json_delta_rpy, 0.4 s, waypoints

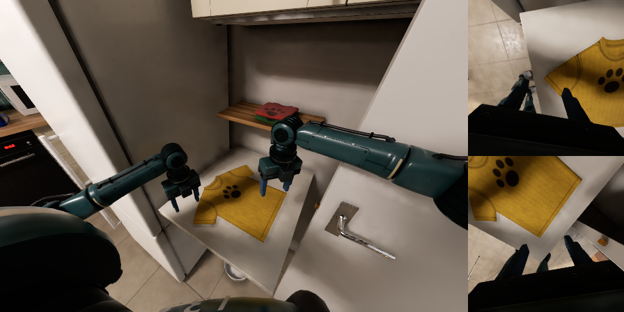R 480 43 1061, 0 0 -100, 60 -80 0, 71. L 384 327 971, 0 -1 -100, 85 -53 0, 66. Base. Head 22 36. Camera 110 33 1444, 75 30 -59, 38 -93 0

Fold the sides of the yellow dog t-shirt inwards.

{"right": {"position": {"x": 0.2, "y": 2.2, "z": -43.5}, "rotation": {"roll": 0.2, "pitch": 0.0, "yaw": 12.9}, "grip": 0.58}, "left": {"position": {"x": 44.3, "y": 1.8, "z": -14.1}, "rotation": {"roll": 0.1, "pitch": -0.2, "yaw": 7.8}, "grip": 0.53}, "base": {"forward": -0.1, "left": 0.3, "turn_left": 0.0}}
